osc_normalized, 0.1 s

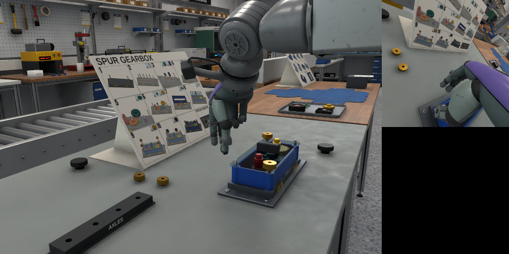R 727 82 953, -1 0 -100, 85 -52 0, 35, tips 15 23 122, 24 73 123, 7 73 123, -8 31 78, -18 32 70. Base. Camera 304 483 1137, 77 -59 -25, -62 -79 -2

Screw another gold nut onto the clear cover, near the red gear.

[0.060, 0.040, -0.011, 0.003, 0.005, 0.125, 0.25, 0.000, 0.000, 0.000, 0.000, 0.000, 0.000, 0.000, 0.000, 0.000, 0.000, 0.000, 0.000, 0.000, 0.000, 0.000, 0.000, 0.000, 0.000]
